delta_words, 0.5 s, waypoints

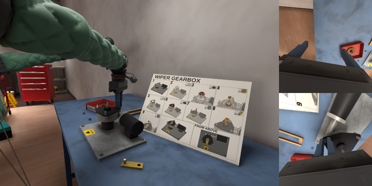R -95 207 642, 0 100 0, -30 0 -96, 12. L -259 59 1186, 0 100 0, 44 0 -90, 110. Camera 1183, 1 22 98, 100 -3 0

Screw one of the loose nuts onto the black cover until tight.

R left 1 down 1 cw 54 close 12 L right 0 tipaway 0
